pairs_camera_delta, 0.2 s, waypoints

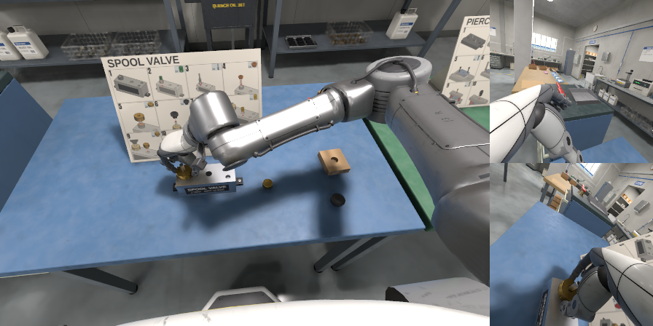R -163 21 597, 2 58 82, -97 -20 16, 25, tips 14 22 134, 18 77 135, 7 48 68, -11 46 61. L -546 -44 336, -14 -21 97, 98 8 16, 104, tips 9 10 133, 25 -112 135, 6 -113 135, -11 -113 131. Base. Head -6 54. Camera 577, 0 -59 -81

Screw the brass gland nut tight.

R: position x=+1 y=+0 z=-2 rotation rx=-1.0 ry=-13.8 rz=-18.4 grip=+1 thumb thumb_x=+0 thumb_y=-1 thumb_z=+0 index index_x=+0 index_y=+0 index_z=+0 middle middle_x=+0 middle_y=+0 middle_z=+0 ring ring_x=+0 ring_y=+0 ring_z=+1 | L: position x=-1 y=+0 z=+0 rotation rx=+0.0 ry=+0.0 rz=+0.0 | base forward=+0 left=+0 turn_left=+0.0 | head pan=+0.2 tilt=+0.0
